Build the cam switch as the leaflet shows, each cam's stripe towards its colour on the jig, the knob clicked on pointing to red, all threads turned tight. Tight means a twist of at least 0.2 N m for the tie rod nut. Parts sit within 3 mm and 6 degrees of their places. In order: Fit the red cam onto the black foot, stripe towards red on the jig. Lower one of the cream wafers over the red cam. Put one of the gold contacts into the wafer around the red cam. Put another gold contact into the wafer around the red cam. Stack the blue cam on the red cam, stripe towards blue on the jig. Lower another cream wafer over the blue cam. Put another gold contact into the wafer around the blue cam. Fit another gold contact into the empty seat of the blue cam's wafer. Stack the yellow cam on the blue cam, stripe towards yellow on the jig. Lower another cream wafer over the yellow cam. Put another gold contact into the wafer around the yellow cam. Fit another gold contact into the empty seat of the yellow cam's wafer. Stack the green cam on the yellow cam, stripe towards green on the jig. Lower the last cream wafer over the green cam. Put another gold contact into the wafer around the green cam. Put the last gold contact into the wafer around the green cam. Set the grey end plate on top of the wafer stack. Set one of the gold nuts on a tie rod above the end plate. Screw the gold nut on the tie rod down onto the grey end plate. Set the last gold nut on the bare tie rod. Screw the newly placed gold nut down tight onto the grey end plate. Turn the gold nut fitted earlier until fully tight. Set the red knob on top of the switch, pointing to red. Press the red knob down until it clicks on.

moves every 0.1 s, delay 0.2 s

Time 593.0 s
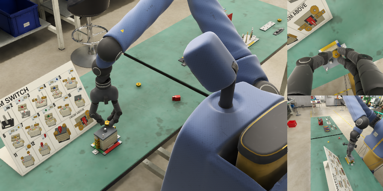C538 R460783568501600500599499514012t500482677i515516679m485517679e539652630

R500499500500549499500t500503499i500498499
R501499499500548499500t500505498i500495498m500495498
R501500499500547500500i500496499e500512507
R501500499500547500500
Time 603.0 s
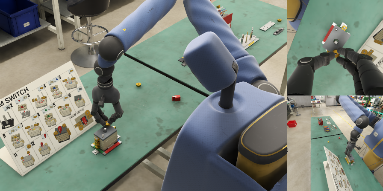C538 R462782568500600500403500523003t500489674i515514678m485514678e538666639

R500497499499464499500t500496501i500503501m500503500
R499498499500456500500e502493497
R499499500500453500500
R500499499500452500500i500501500e502491495
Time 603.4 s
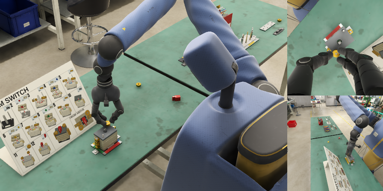C538 R462781568501600499401501487011t500482677i515516678m485516678e538665638

R500499499500453500500
R499499499500453501500e502491495
R499499499500452500500
R499499499500451500500
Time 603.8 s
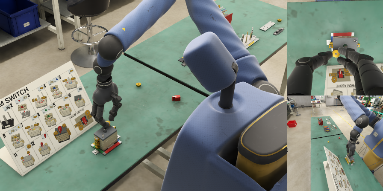C538 R461781568501600500433500426013t500482677i515517678m485517678e539660636

R499499499500451500500e502492495
R499499499500451501500
R499498498500451501500e501490493
R499499499501450500500
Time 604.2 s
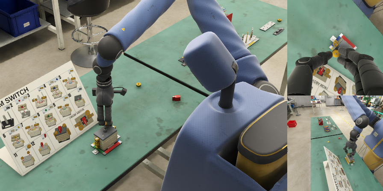C538 R461781568501600500499500400013t500481677i515517678m485517678e539656633

R498499498501451500500e501490494
R499500498500450501500
R500499498500450500500e503492495
R500498498500451500500
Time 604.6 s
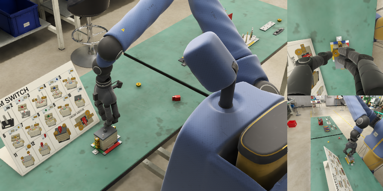C538 R460782568500600501567500426013t500481677i515517678m485517678e539652630

R499498497500451500500e502490493
R500500497500451500500
R500499497500451501500e502490493
R500499498500450501500
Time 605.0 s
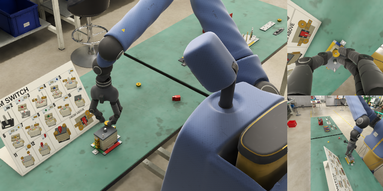C538 R460781568500600500600500490013t500481677i515517678m485517678e540647626

R501499498500451500500
R501499498500451500500e502492492
R501499498500451500500
R501499498500451500500e502491492
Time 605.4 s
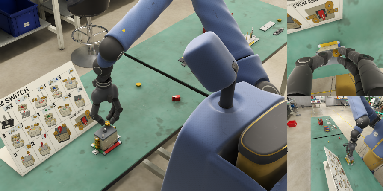C538 R460782567500600500580500560013t500481677i515517678m485517678e541643623

R501499498500451501500
R501499498500450501500e502490492
R501499498500450500500
R501498499500451500500
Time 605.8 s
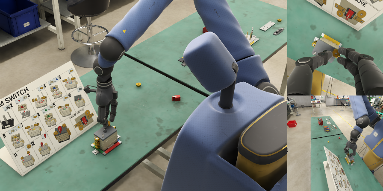C538 R461782567499600500519501598013t500481677i515517678m485517678e542639619

R501499499500451500500e502491490
R501499500500453500500
R501498499500460500500
R500499499500477500500
